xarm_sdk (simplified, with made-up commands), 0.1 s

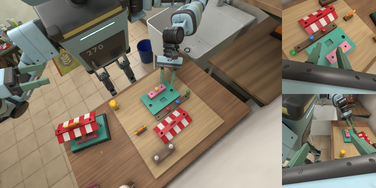R 267 -259 351, -5 92 -38, 96 14 22, 110. L 456 156 129, 49 -50 -72, -72 -70 0, 40. Base. Camera 710 -67 682, -44 14 -89, 53 84 -13
right.set_servo_cartesian([267.0, -258.6, 350.7, 149.7, -63.7, 126.0])
right.set_gripper_position(850)
left.set_servo_cartesian([456.2, 155.6, 128.6, 180.0, -44.1, -45.8])
left.set_gripper_position(310)
base.move(0.0, 0.0, 0.0)

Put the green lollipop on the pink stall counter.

right.set_servo_cartesian([267.0, -258.5, 350.7, 149.8, -63.7, 126.0])
left.set_servo_cartesian([474.5, 194.5, 119.7, 180.3, -45.8, -36.5])
left.set_gripper_position(333)
